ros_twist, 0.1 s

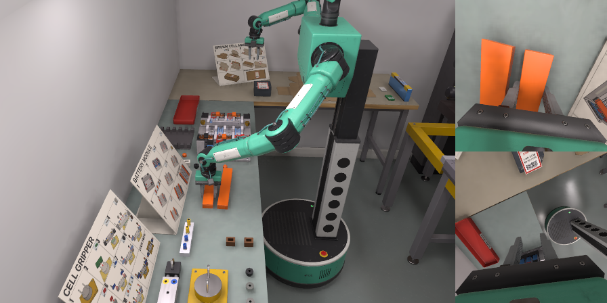R 354 -505 350, -1 0 -100, -98 21 1, 37. L 562 410 18, 0 0 -100, 100 2 0, 46. Base. Camera 446 1632 1056, 2 -84 -55, -100 -4 1

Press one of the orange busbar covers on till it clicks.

right_twist: {linear: {x: 0.000, y: 0.000, z: 0.000}, angular: {x: 0.00, y: 0.00, z: 0.00}}
right_gripper: {position: 0.037}
left_twist: {linear: {x: 0.000, y: 0.000, z: 0.000}, angular: {x: 0.00, y: 0.00, z: 0.00}}
left_gripper: {position: 0.033}
cmd_vel: {linear: {x: 0.000, y: 0.000}, angular: {z: 0.00}}
